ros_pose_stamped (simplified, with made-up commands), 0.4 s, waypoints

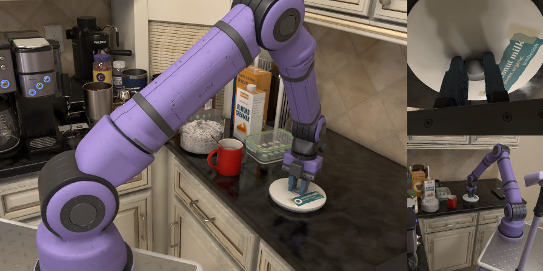R 714 -459 37, 0 0 -100, -35 -94 0, 22. Camera -297 -426 641, 88 22 -42, 26 -97 4
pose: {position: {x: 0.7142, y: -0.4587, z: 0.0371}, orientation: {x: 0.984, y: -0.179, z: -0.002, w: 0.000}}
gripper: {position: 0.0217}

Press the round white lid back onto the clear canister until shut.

pose: {position: {x: 0.7150, y: -0.4575, z: 0.0682}, orientation: {x: 0.984, y: -0.179, z: -0.001, w: 0.002}}
gripper: {position: 0.0000}
